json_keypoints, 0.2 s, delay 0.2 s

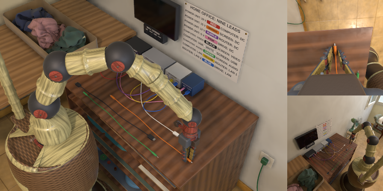R 451 -430 720, 0 0 -100, -100 3 0, 20. Base. Camera -301 -990 2063, 46 53 -71, 73 -68 -2
{"arm": {"points": [451.3, -430.2, 840.0, 471.0, -430.7, 720.0, 430.7, -429.5, 720.1]}, "base": [0.0, 0.0, 0.000]}

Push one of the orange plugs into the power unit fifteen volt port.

{"arm": {"points": [450.6, -429.3, 838.3, 464.1, -429.6, 718.2, 435.8, -428.8, 718.4]}}
